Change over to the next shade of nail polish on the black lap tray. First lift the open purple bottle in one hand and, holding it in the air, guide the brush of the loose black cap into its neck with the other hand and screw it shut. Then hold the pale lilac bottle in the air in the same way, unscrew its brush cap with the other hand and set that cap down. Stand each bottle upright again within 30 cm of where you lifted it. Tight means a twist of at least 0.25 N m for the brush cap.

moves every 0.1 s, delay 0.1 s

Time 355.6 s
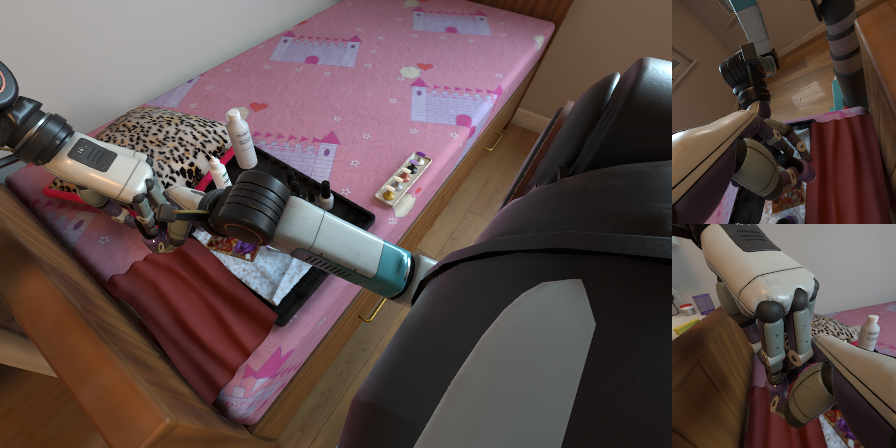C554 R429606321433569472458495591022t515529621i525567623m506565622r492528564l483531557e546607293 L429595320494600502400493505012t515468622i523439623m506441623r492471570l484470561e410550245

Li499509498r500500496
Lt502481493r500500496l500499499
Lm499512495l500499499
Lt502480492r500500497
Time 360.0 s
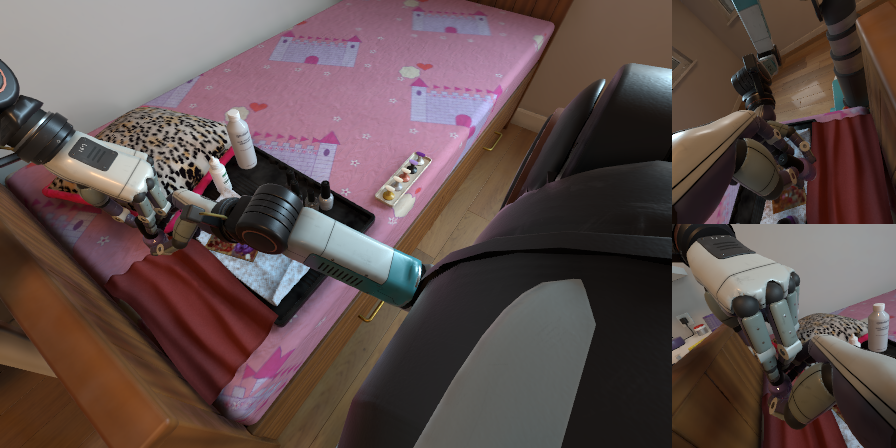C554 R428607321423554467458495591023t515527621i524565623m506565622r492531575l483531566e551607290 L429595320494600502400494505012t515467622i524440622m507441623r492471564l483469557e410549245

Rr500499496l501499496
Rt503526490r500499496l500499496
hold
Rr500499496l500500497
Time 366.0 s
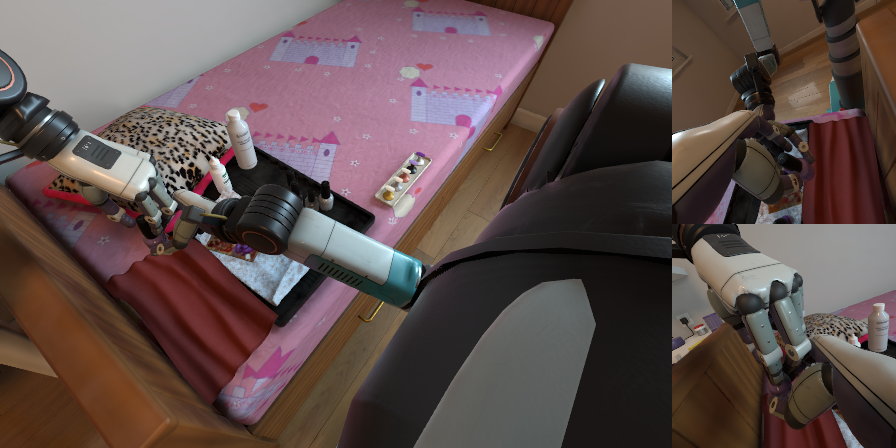C554 R428607321422554467458495591023t516527621i524565623m506566622r492528565l483531557e551608289 L429595320491600498401492506028t515474622i524431623m506431623r492469578l482468570e411548247

hold
L500500500t500497500i500503500m500503500
L500500500500499500500t500495500i500504500m500504500
L500500500500498500500i500504500m500504500
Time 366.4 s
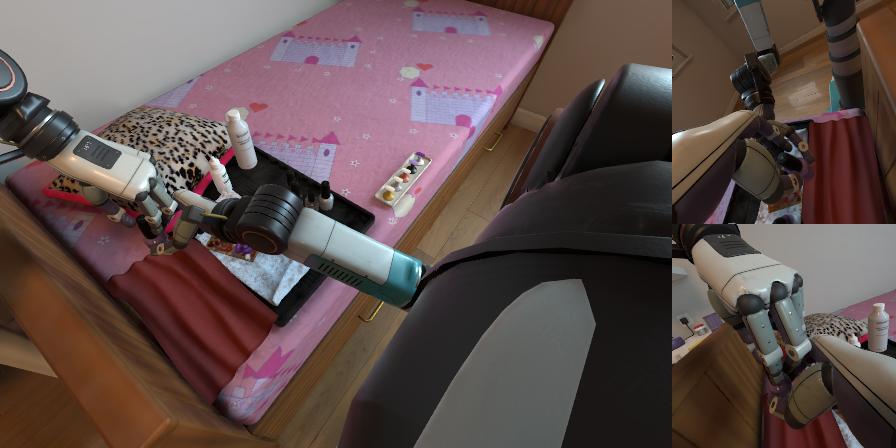C554 R428607321422554467458495591023t516527621i524565623m506566622r492528565l483531557e551608289 L429595320491600498401491505027t515473622i524432623m506432623r492469578l482468570e411548247

Lt500496500i500505500m500504500
L500499500500499500500t500496500i500504500m500504500
L500499500500496500500t500498500m500502500
L500499499502484501500t500495498m500501499r500500499l501500500e487503484
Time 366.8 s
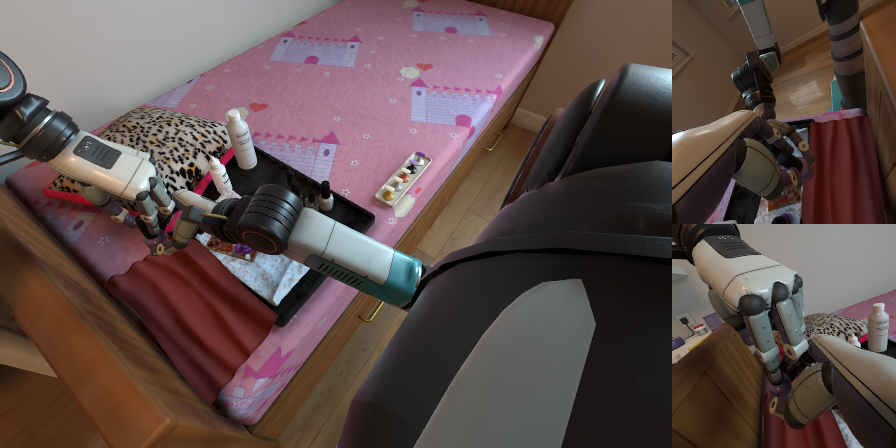C554 R428607321422554467458495591023t516527621i524565623m506565622r492528565l483531557e551607289 L429595320491600498400491503017t515468622i524436623m506437623r492469578l482468570e411548247

L500500499503471501500t501490496i499505499m500503498r500501496l501501496
L500499499503466500500t502488495i499506498m500505497l502501496
L500499500504465500500t503487495i498508498m500506497r500501496
L500499500504465500500t502488496m500506498r500501496l502500496e484505470
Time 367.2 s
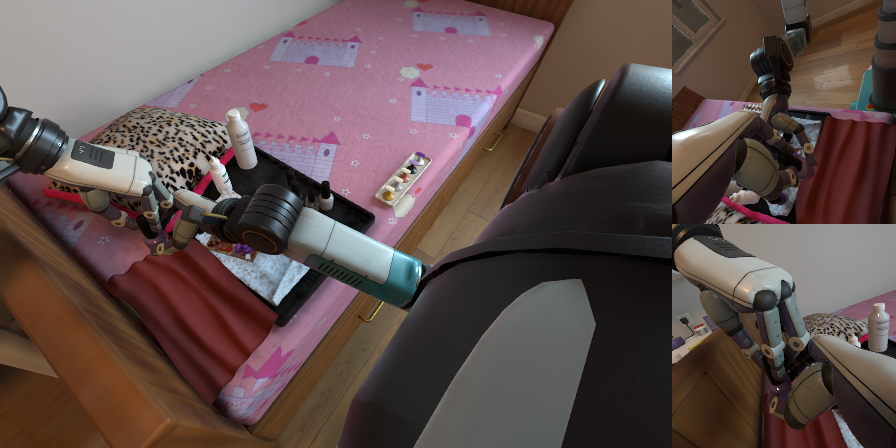C554 R428607321423554467458495591023t515527621i524565623m506566622r492528565l483531557e551607290 L429595320491600497406491467014t515466621i524437623m506438622r492469575l482469567e405551237

L500499499504465500500t502487495i498509498m500507498r500501496l501500496
R500500500 L501499499503465501500t502484494i499511497r500501496
L501499500503465500500t503482493i499512497m500508497r500501496l501501496
L500499500504465500500t503481492i498512497m500509496r500501496l501500496
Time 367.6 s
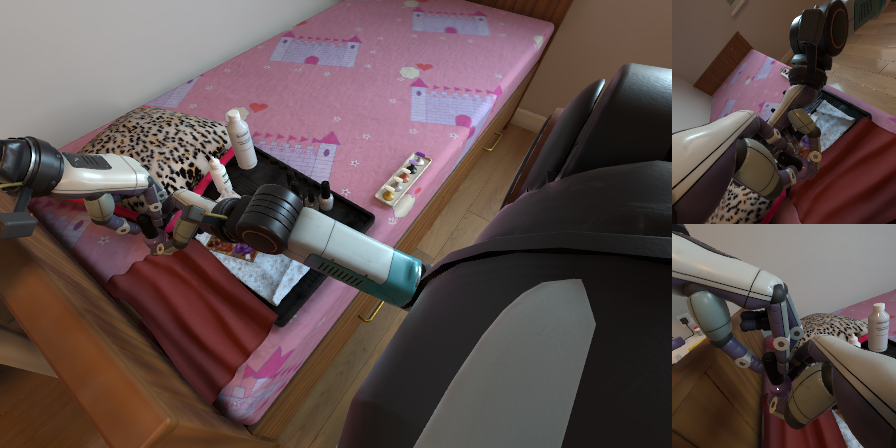C554 R428607321422554467458495591023t516527621i524565623m506566622r492528565l483531557e551607290 L429595320491600498442493419013t515466621i524438623m506439622r492471571l483469562e398553224

L500499499504465500500t504480492r500501496
L501499500503465500500i497512497r500501496l500500498
L501500500503465501500r500500496l500500498
L501499500503465501500
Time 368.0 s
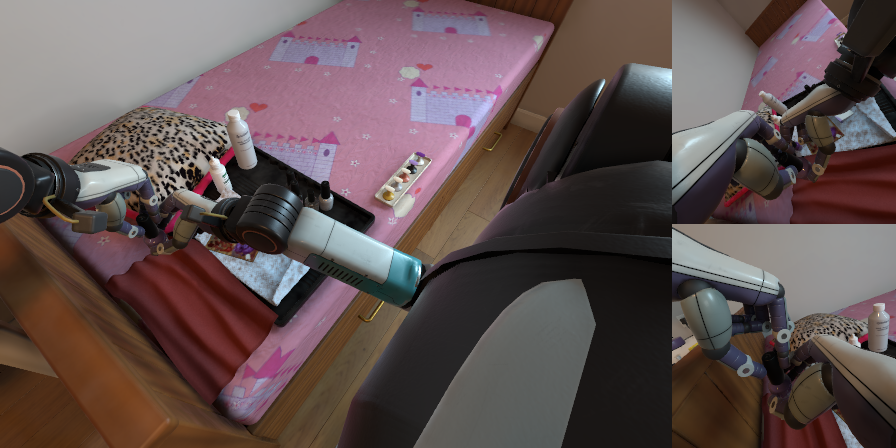C554 R428607321423554467458495591023t516527621i524565623m506566622r492528565l483531557e551607290 L429595320492600498485497401012t515466621i524438623m507439622r492472568l484469558e398556221

L500499500503464501500
L500499501503464501500r500500497
L500499500503465501500
L500499500503465501500e516507522
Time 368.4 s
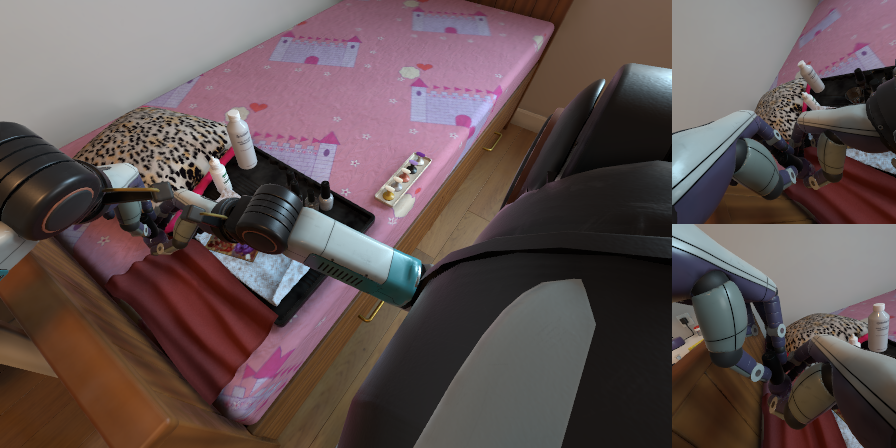C554 R428607321423554467458495591023t516527621i524565623m506566622r492528565l483531557e551607290 L429595320492600499539502408012t515466621i524438623m507439622r492472565l483469557e402561226

L500499500503467501500
L501500500501479501500
hold
L499499500t504482493i499509497m499507497
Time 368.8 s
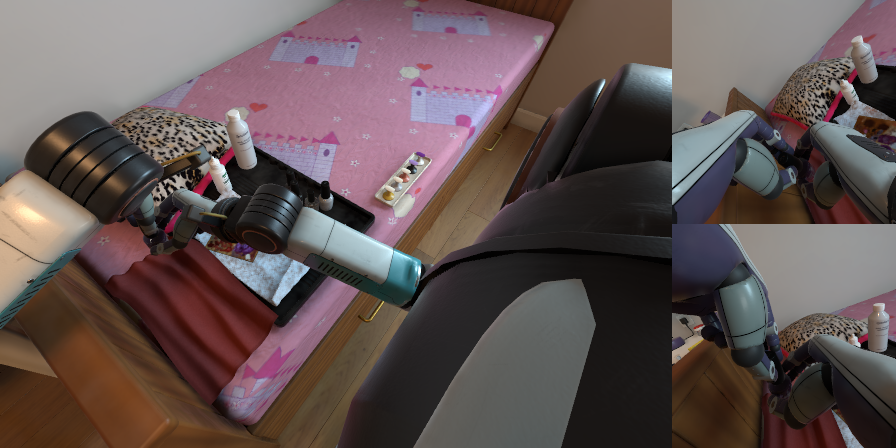C554 R428607321423554467458495591023t516527621i524565623m506566622r492528565l483531557e551607290 L429595320491600500574506433012t515466621i523438623m507439622r492472564l483469556e409564234

Lt504486495i499508498m499505498
Lt503489497i499506499m499504499
L500499500500501500500t501496499i499502500m500501500r500500499
Lt499500500i499500500m501500500r500500501
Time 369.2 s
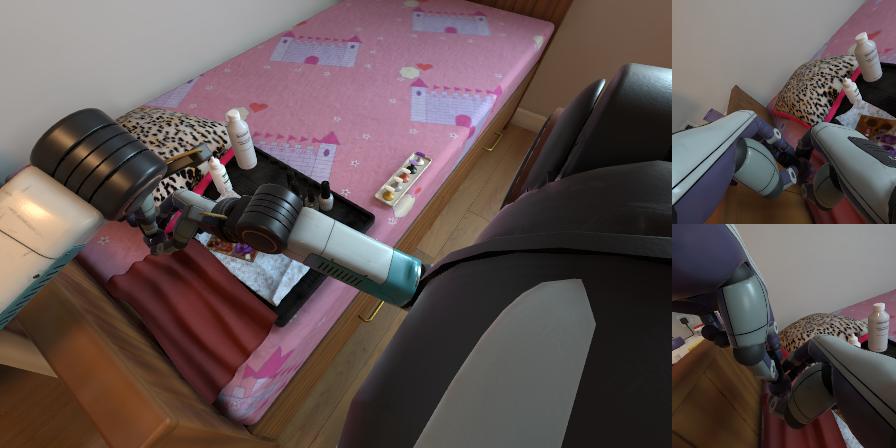C554 R428607321423554467458496591023t516527621i524565623m506566622r492528565l483531557e551607290 L429595320491600499575506434013t515466621i524438623m506439622r492472564l483469556e409564234

L500500500500501500500t500500499m501499500r499500500
L500500500500504500500t500500499i500499500r500500499
L500500500498516500500t500500499i500499500m500498499r500500499
L500500500497529500500t500502499i500496500m500496499
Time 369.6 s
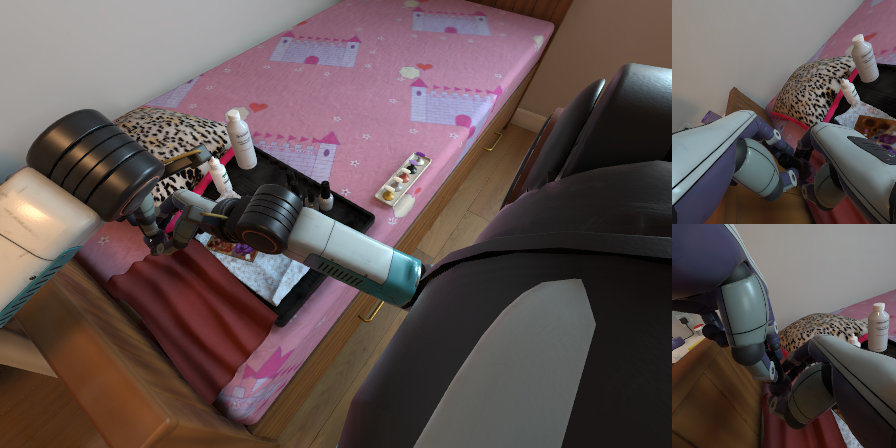C554 R428607321423554467458496591023t516527621i524565623m506565622r492528565l483531557e551607290 L429595320491600499573506431016t515469622i523437623m507438622r492472565l483469557e408564234

L500499499497535499500t500505500i500494500m500492500r500500503l500500503e481489478
L500499499497535499500t500506500i500495500m500494501l500500505
L500500500497535499500t500504501m500497501r499498507l499499510
L500500500497536499500t500501501r499499506l499499506
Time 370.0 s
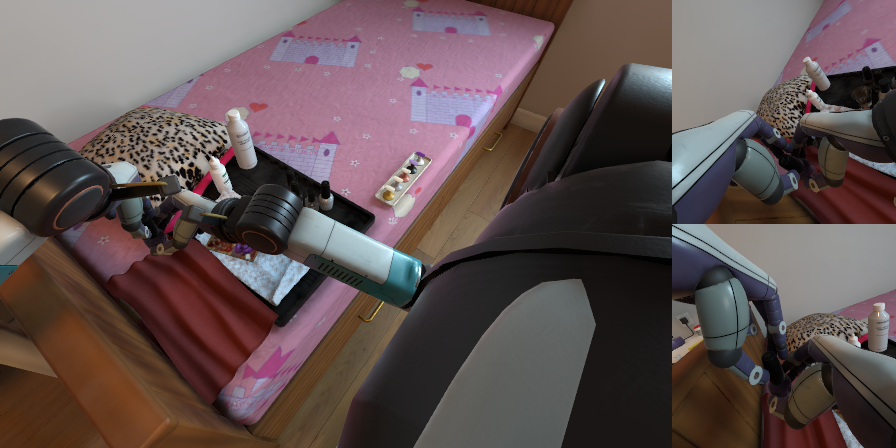C554 R428607321423554467458495591023t516527621i524565623m506565622r492528565l483531557e551607290 L429595320491600498532501405026t515473621i523432624m507432622r492472567l483469559e402560226

L500499500497536499500
L500499500497535498500r500499503l500499502
L500500500497535498500r500499503l500499503
L500500499497535499500r500499503
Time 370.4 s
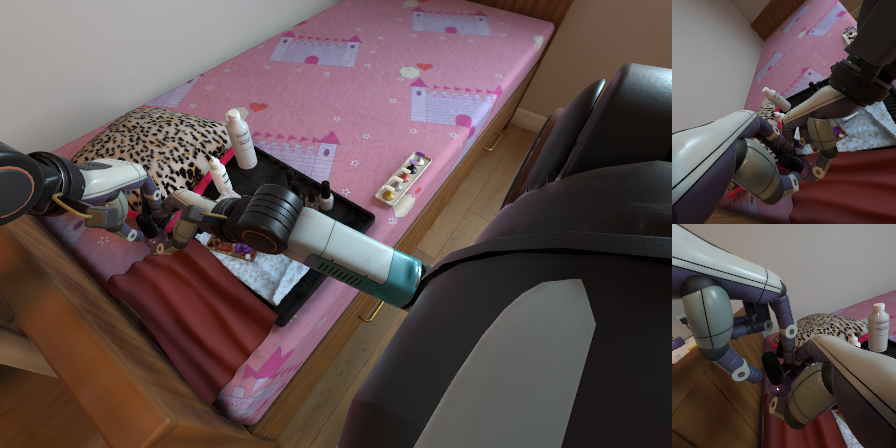C554 R428607321422554467458495591023t516527621i524565623m506565622r492528565l483531557e551607289 L429595320491600498478496402028t515474622i523431623m507431622r492471573l482468565e398555222

L500499500497535499500r500499503l500499505
L500499500497535499500
L501500500497535500500l500500502
L501499500497536500500l500500501
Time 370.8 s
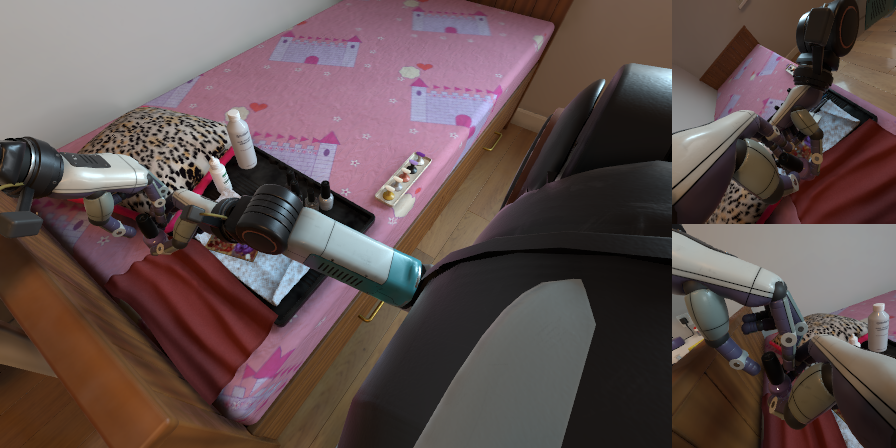C554 R428607321422554467458495591023t516527621i524565623m506565622r492528565l483531557e551607289 L429595320492600498427492432028t515474622i523431623m507431622r492469578l482467570e400552229

L500499500497536500500
L500499500497535499500e516489530
L500500500497535499500
L500500500497533500500
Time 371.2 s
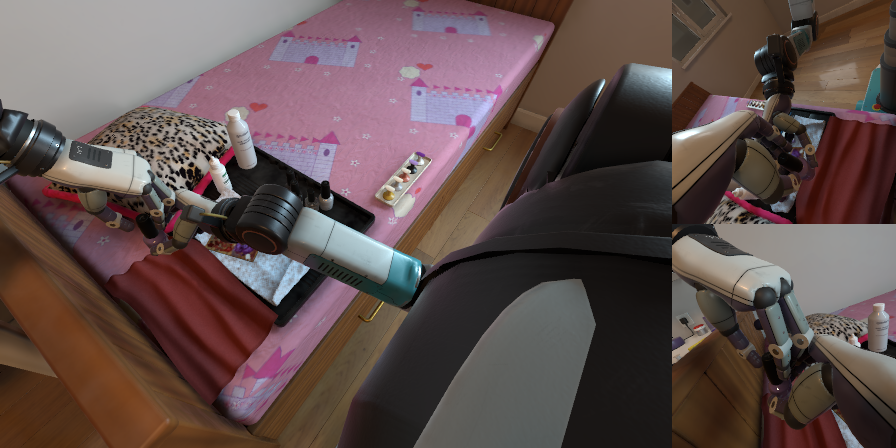C554 R428607321422554467458495591023t516527621i524565623m506565622r492528565l483531557e551607289 L429595320492600498404492474028t515474622i523431623m507431622r492469578l482468570e405549239

L501500500498520501500
hold
L500499499500501500500
L500499500
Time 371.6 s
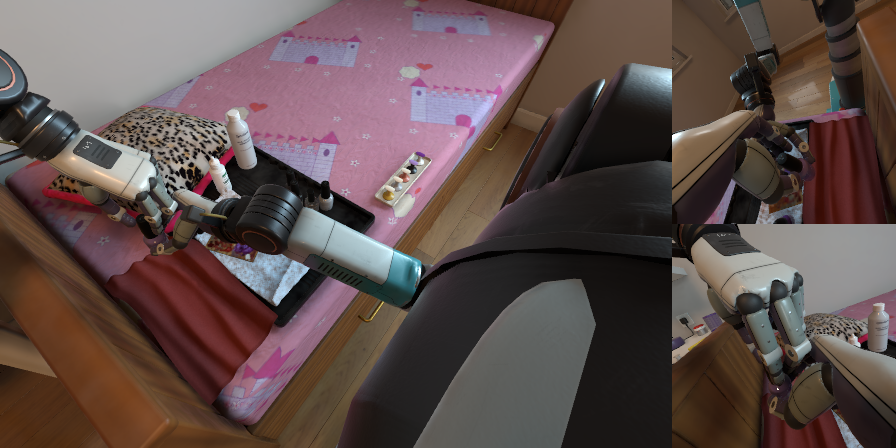C554 R428607321422554467458495591023t516527621i524565623m506565622r492528565l483531557e551607289 L429595320491600498401491506028t515474622i523431623m507431622r492469578l482468570e411546247

hold
Lt500497500i500503500m500501501
L500500500500499501500t500494500i500506500m500504501
L500500500500498501500m500505500
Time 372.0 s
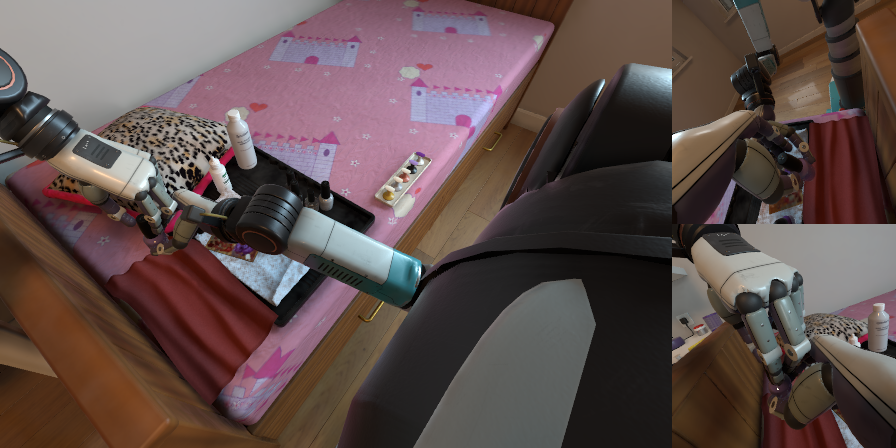C554 R428607321422554467458495591023t516527621i524565623m506565622r492528565l483531557e551607289 L429595321492600498401492506027t515474622i523431623m507431623r492469578l482468570e411546247

Lt500495500i500506500m500506500
L500499500501499500500t500499499i500502499m500502499
L500499500501498500500t501493497i500504499m499504498r500500499l501500499
L500500499500496500500t501487495i499506498m499505497r500501496l501501496
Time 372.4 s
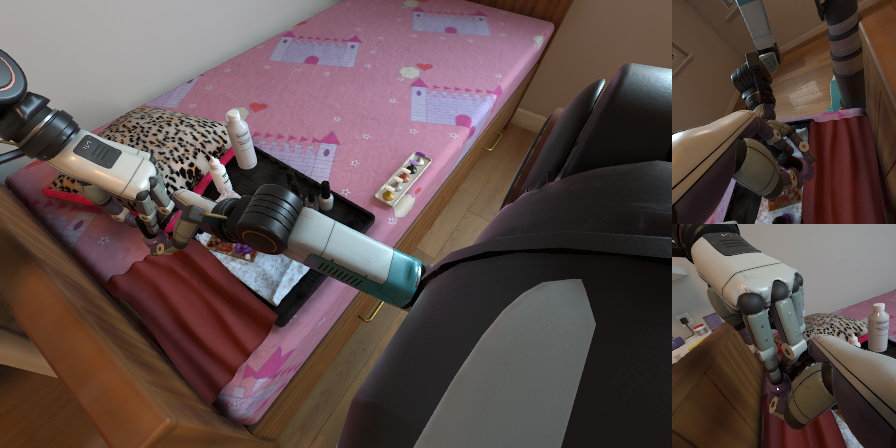C554 R428607321422554467458495591023t516527621i524565623m506565622r492528565l483531557e551607289 L429595321491600498400491504016t515469622i524437623m507437623r492469578l482468570e410546247

L500500499501484500500t501490497i499505499m500504499l502501496
L500499500503471500500t501490497i499507499m500504499r500501496l502501496e481507473
L500499499504466500500t503488496i499508498m500506498r500501496l502500496
L500499499503465500500t503486495i498510498m500507497r500501496l501501496
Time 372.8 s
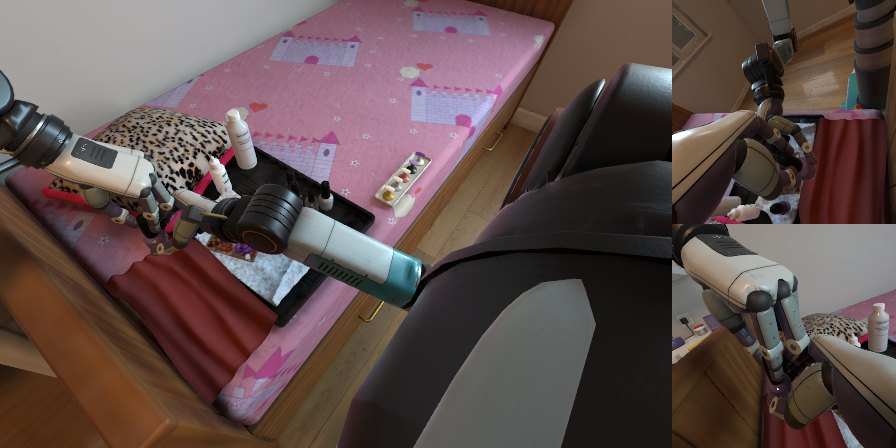C554 R428607321422554467458495591023t516527621i524565623m506565622r492528565l483531557e551607290 L429595321491600498403491479014t514466621i524437623m506438622r492470574l483469566e406549240

L500499500503465500500i498509498r500501496l501501496
L500499500504465500500t503484494i498510498m499507497r500501496l500501496
L501499500504465501500t503482492i498511497m499508496r500501496e488500477
L501499500503465500500t504480492m499509496r500501496l500500498
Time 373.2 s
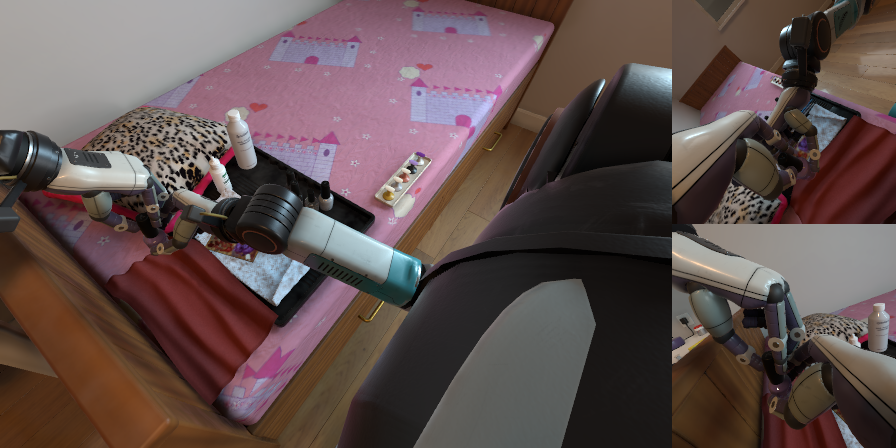C554 R428607321423554467458495591023t516527621i524565623m506565622r492528565l483531557e551607290 L429595321491600498427492432013t514466621i524438623m506439622r492471570l484470561e399552228

L500499500503465500500t504479492i498512497m500510497r500501496l500499498
L500499500504465500500r500500496
L500499500504465501500
L500500500503464501500
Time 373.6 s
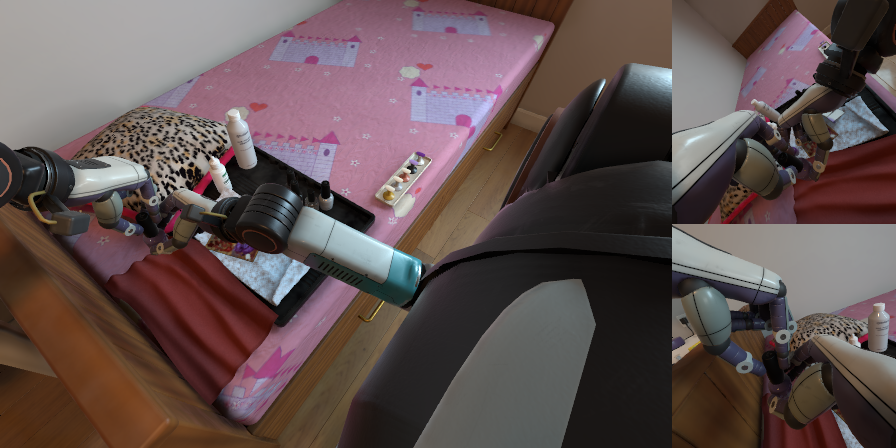C554 R428607321423554467458495591023t516527621i524565623m506565622r492528565l483531557e551607290 L429595321491600499472497404012t514466621i524439623m506440622r492472566l483469558e397552222

Rt503526489i497484496m500489496r500501498 L501500500503464500500t504480492i498510497m499507496r500499498l501500500
L500499500504465500500t504482494i498509498m500506497
L500499500503465501500t503484494i498508498r499500498
L500500500503464501500e515508521
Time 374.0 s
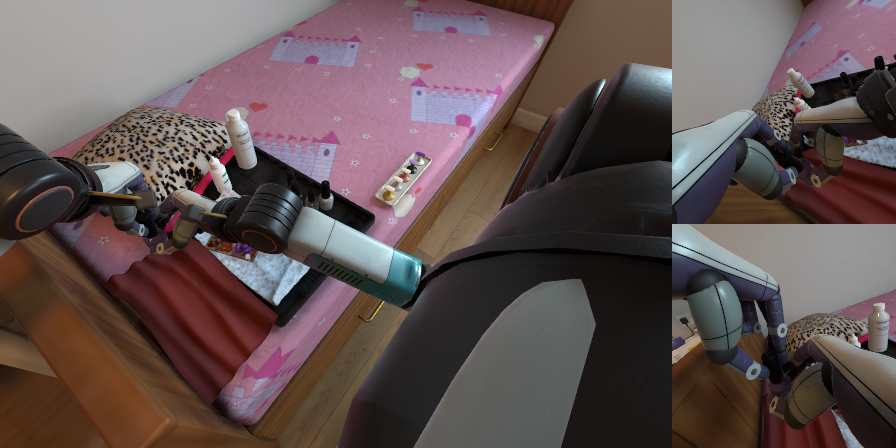C554 R428607321423554467458495591023t516527621i524566623m506566623r492529564l483531556e551607290 L429595320492600500526502403012t514467622i524439623m506440622r492471565l483469557e400557224

L501500500503464501500t504482493
L501500500502467501500t504481493i499509498
L500500500501480501500
L500500500500493501500t504480492i498510497m499507497
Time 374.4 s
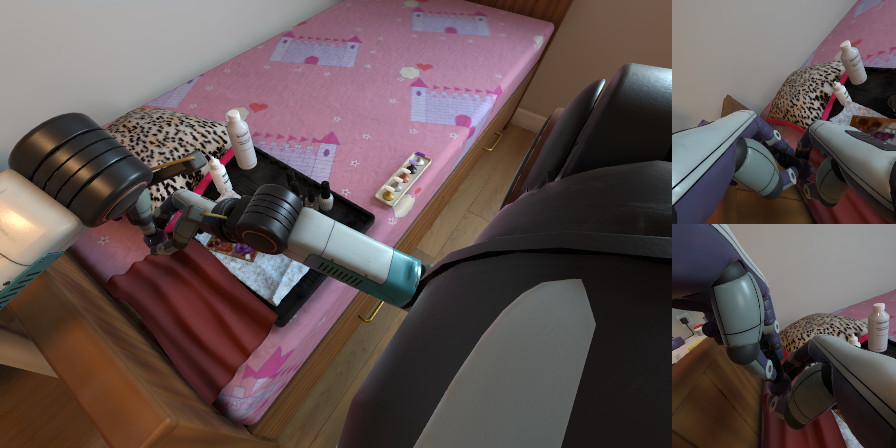C554 R428607321423554467458495591023t516528621i523566623m506566623r492529564l483531556e551607290 L429595321491600500571506430012t515467622i523439623m507440622r492472564l483469557e407561233

Lt503484494i498508498m499506498
Lt503488496i498507498m500504498
Lt502486495i499509498
Lt502485495m500505498
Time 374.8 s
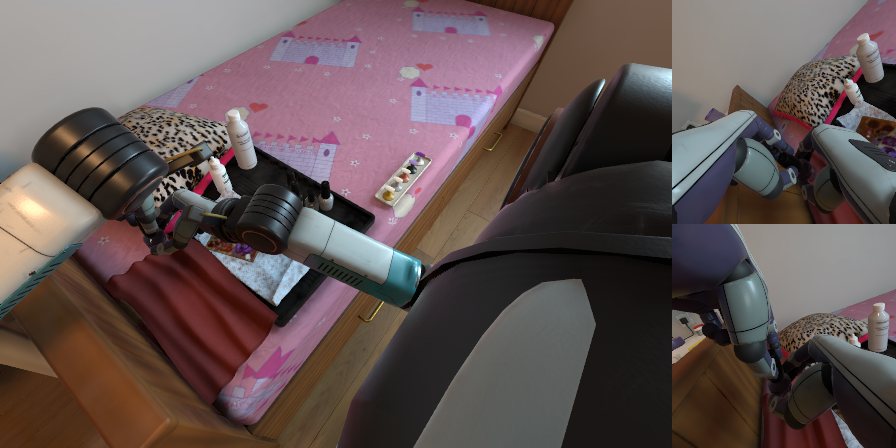C554 R428607321423554467458495591023t516528621i523566623m506566623r492529564l483531556e551607289 L429595321491600499575507435013t515467622i524438623m506440622r492472564l483469557e408562235

hold
hold
hold
Rt502525490
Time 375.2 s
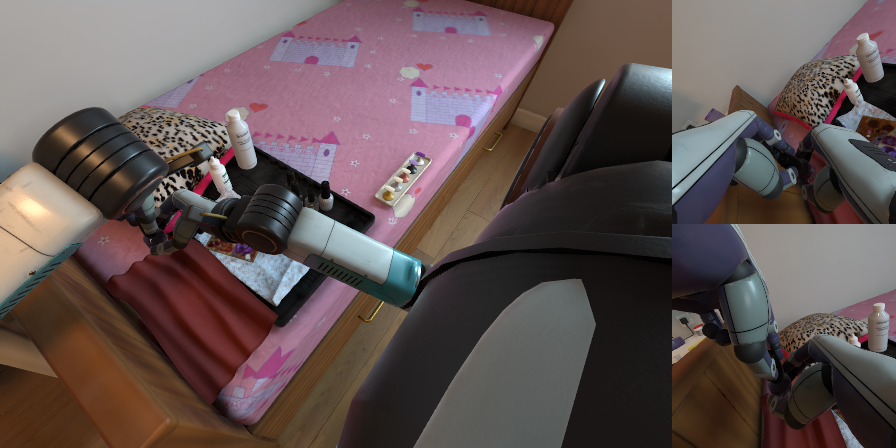C554 R428607321423554467458495591023t516528621i523566623m506566623r492529564l483531556e551607290 L429595320491600499575507434012t515467622i524439623m506440622r492472564l483469557e408561235

Lt503486495i498508498
hold
hold
hold
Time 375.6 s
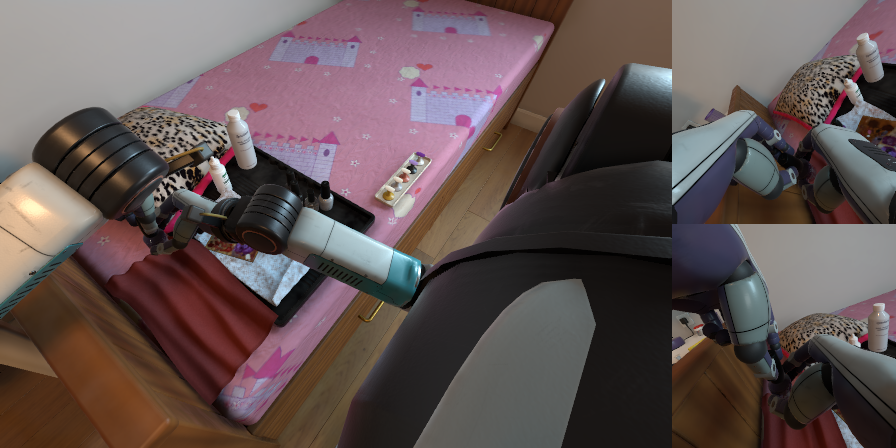C554 R428607321422554467458495591023t516528621i523566623m506566623r492529564l483531556e551607290 L429595321491600499575507434013t515467622i524439623m506440622r492472564l483469557e408561235

hold
hold
hold
hold
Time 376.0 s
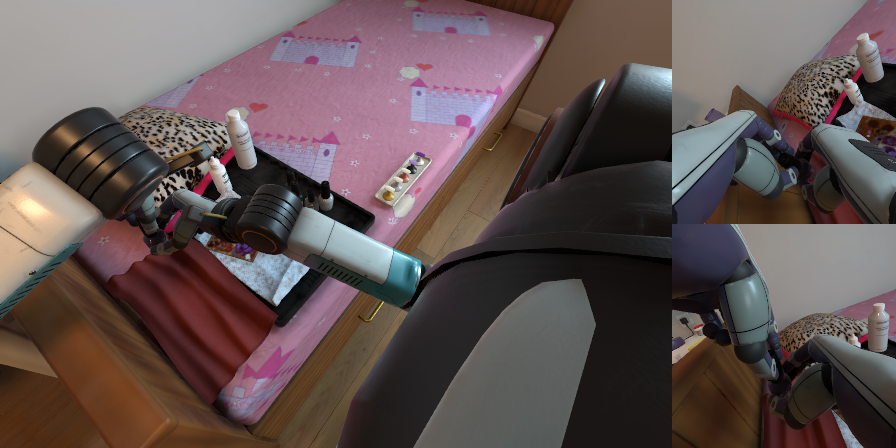C554 R428607321423554467458495591023t516528621i523566623m506566623r492529564l483531556e551607290 L429595321491600499575507434013t515467622i524439623m506440622r492472564l483469557e408561235

hold
hold
hold
hold
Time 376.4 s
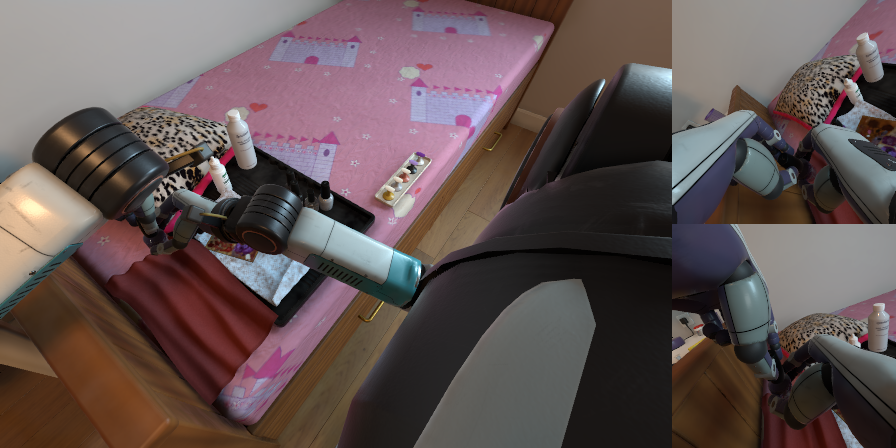C554 R428607321423554467458495591023t516528621i523566623m506566623r492529564l483531556e551607290 L429595320491600499575507434013t515467622i524439623m506440622r492472564l483469557e408561235

hold
hold
hold
hold
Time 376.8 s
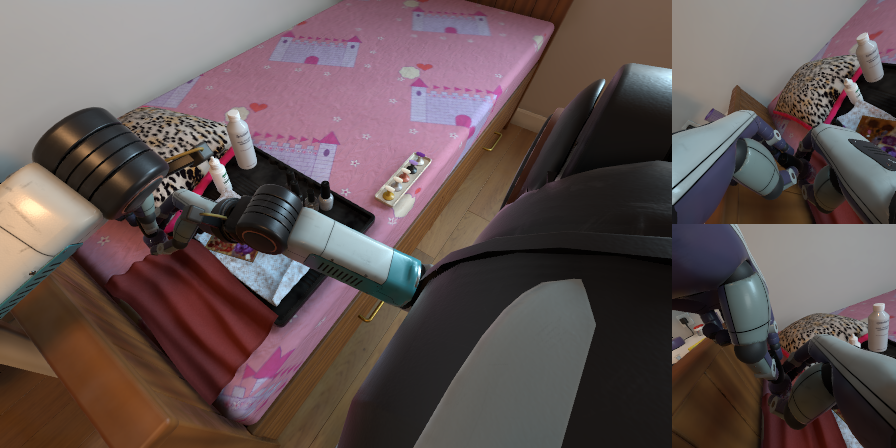C554 R428607321423554467458495591023t516528621i523566623m506566623r492529564l483531556e551607290 L429595320491600499575507434013t515467622i524439623m506440622r492472564l483469557e408561235

hold
hold
hold
Lt502485495
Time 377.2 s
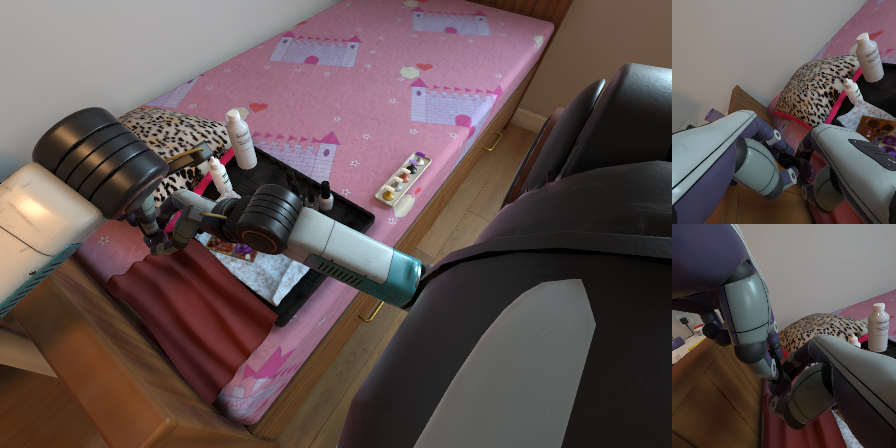C554 R428607321423554467458495591023t516528621i523566623m506566623r492529564l483531556e551607290 L429595320491600499575507434013t515467622i524439623m506440622r492472564l483469557e408561235

L500498500
L500496500
L501495500
L501495500
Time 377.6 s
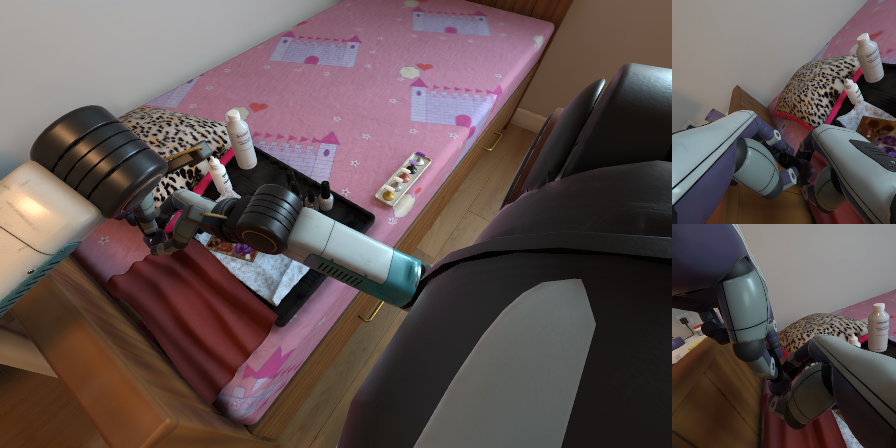C554 R428607321422554467458495591023t516528621i523566623m506566623r492529564l483531556e551607290 L429594321491600499575507434013t515467622i524439623m506440622r492472564l483469557e408561235

hold
L500498500
hold
Rt501525490
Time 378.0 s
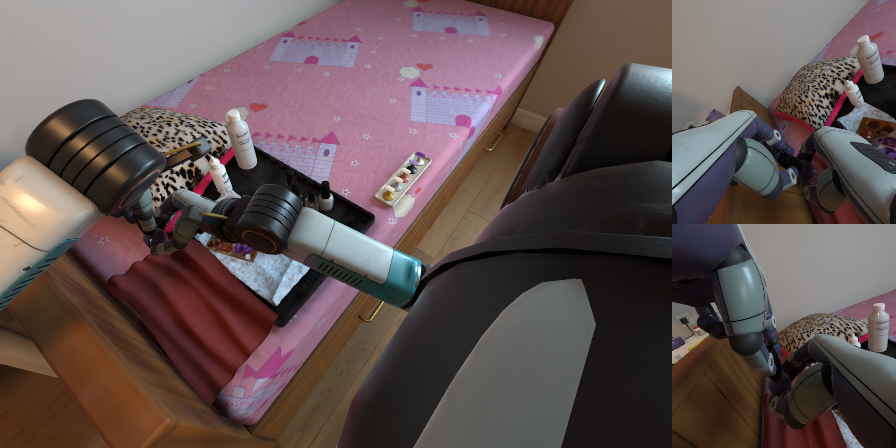C554 R428607321422554467458495591023t516528621i523566623m506566623r492529564l483531556e551607290 L429593321491600499575507434013t515467622i524439623m506440622r492472564l483469557e408561235

hold
hold
hold
hold
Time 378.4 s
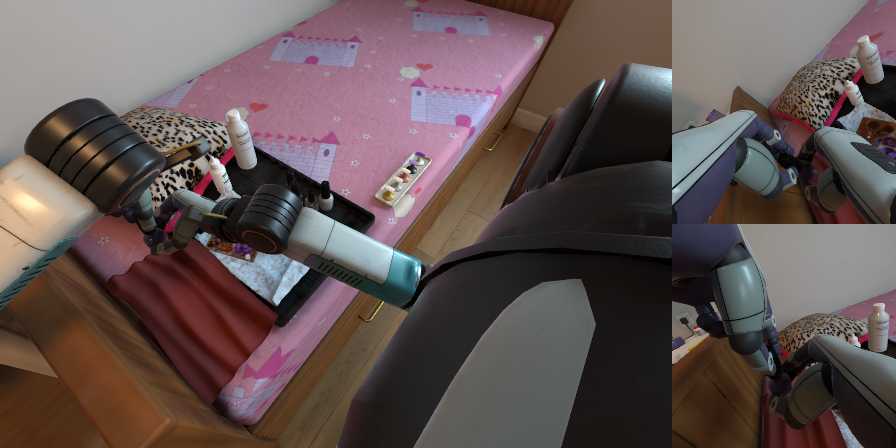C554 R428607321423554467458495591023t515528621i523566623m506566623r492529564l483531556e551607290 L429593321491600499575507434013t515467622i524439623m506440622r492472564l483469557e408561235

hold
hold
hold
hold
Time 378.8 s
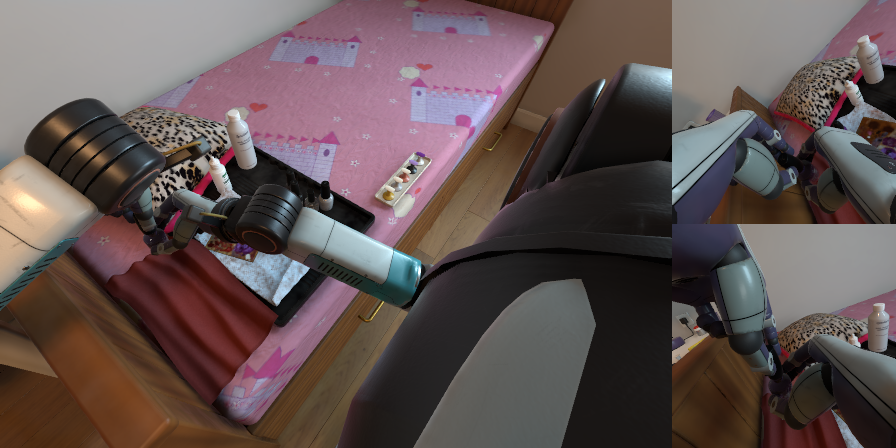C554 R428607321423554467458495591023t515528621i523566623m506566623r492529564l483531556e551607290 L429593321491600499575507434013t515467622i524439623m506440622r492472564l483469557e408561235

hold
hold
hold
hold
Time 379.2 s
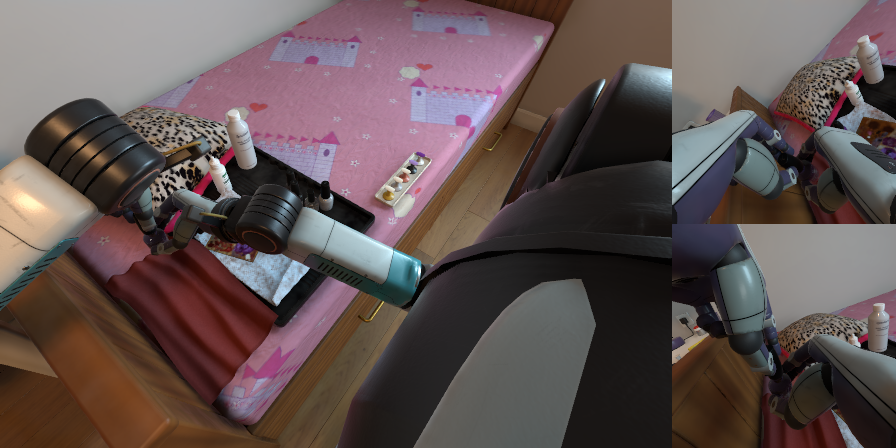C554 R428607321423554467458495591023t515528621i523566623m506566623r492529564l483531556e551607290 L429593321491600499575507434013t515467622i524439623m506440622r492472564l483469557e408561235

hold
hold
hold
hold
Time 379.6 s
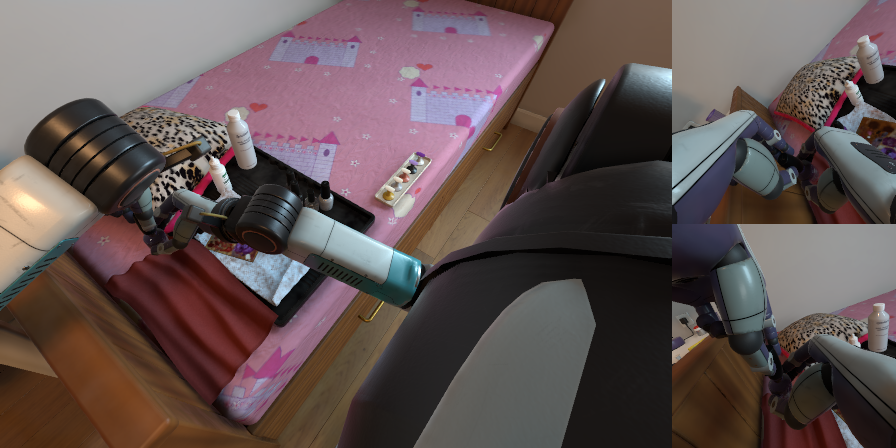C554 R428607321423554467458495591023t515528621i523566623m506566623r492529564l483531556e551607290 L429593321491600499575507434013t515467622i524439623m506440622r492472564l483469557e408561235

hold
hold
hold
hold
